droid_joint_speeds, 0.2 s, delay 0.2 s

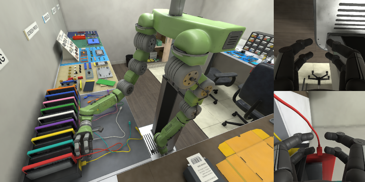R joints -26 21 11 58 110 -70 -71, 538 263 928, 9 100 1, 1 -1 100, 21, tips 18 -19 131, 18 18 131, -18 18 131, -18 -18 131. L joints 0 -54 39 50 164 60 -106, 18 198 462, -27 0 -96, 0 -100 0, 30, tips 18 23 147, 18 -23 147, -18 -23 147, -18 23 147. Torso joints 659. Base. Camera 424 553 1495, -29 -72 -63, -94 34 4

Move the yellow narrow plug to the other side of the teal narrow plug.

[0.09, -0.18, 0.13, 0.20, -0.15, -0.12, 0.27, 0.84, 0.000, 0.000, 0.000, 0.000, 0.000, 0.000, 0.000, 0.000, 0.000, 0.000, 0.000, 0.000, 0.01, 0.00, 0.00, 0.00, 0.00, 0.00, -0.01, 0.76, 0.000, 0.000, 0.000, 0.000, 0.000, 0.000, 0.000, 0.000, 0.000, 0.000, 0.000, 0.000, 0.000, 0.000, 0.000, 0.00]
